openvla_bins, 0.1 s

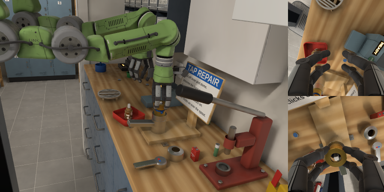R 59 29 823, -6 92 39, 9 39 -91, 27, tips 20 -21 145, 18 22 145, -18 20 145, -18 -21 145. L -13 -83 1003, -6 92 39, 74 -22 64, 27, tips 18 21 147, 18 -21 147, -18 -22 147, -18 22 147. Base. Camera 477, 6 -92 -39

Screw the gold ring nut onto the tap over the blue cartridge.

128 130 129 128 128 128 24 128 128 128 128 128 128 128 128 128 128 128 128 128 128 128 128 128 128 55 128 128 128 128 128 128 128 128 128 128 128 128 128 128 128
